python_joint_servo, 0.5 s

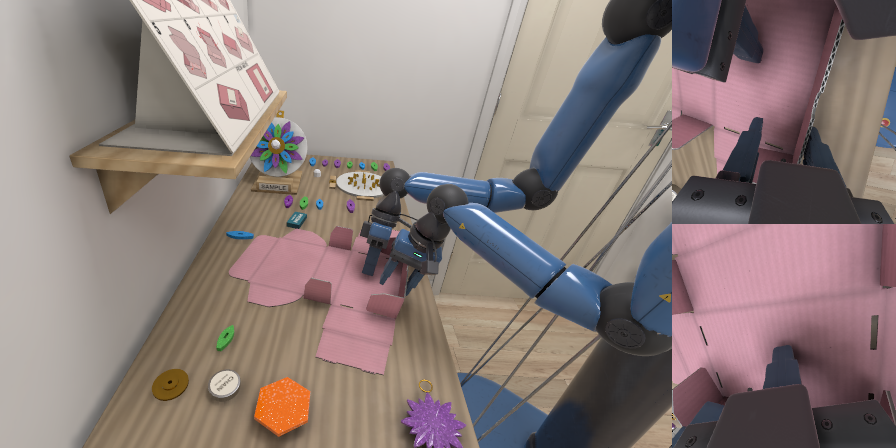R joints -6 4 89 21 -83 8, 483 -89 16, 13 38 -92, -2 -92 -38, 0. L joints -39 0 102 -10 -89 -55, 417 -12 55, 28 -1 -96, -96 4 -28, 47. Torso joints 717. Base. Camera 466 616 576, 13 -84 -53, -98 -20 7
right.servo_j([-0.113, 0.065, 1.552, 0.372, -1.442, 0.143])
right.gripper.move(0.000)
left.servo_j([-0.680, 0.005, 1.774, -0.167, -1.551, -0.952])
left.gripper.move(0.047)
torso.move(0.717)
base.move(0.000, 0.000, 0.000)

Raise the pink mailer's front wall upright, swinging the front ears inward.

right.servo_j([-0.123, 0.067, 1.502, 0.365, -1.408, 0.138])
left.servo_j([-0.583, 0.147, 1.521, -0.006, -1.647, -1.034])
torso.move(0.715)
